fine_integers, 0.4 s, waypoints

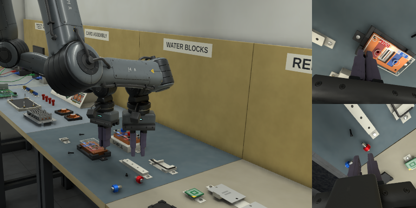R 292 -270 101, 0 0 -100, 86 -51 0, 18. L 308 -39 50, 0 0 -100, -35 94 0, 6. Base. Camera -278 -1084 505, 59 76 -25, 79 -61 3
29219,-26975,10126,-27264,-15585,61,1753,30817,-3889,4984,-5528,30923,7,625,0,0,0

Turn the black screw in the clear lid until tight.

29246,-26972,10135,-27264,-15584,59,1753,30917,-3882,4884,4671,31067,10,0,0,11,0
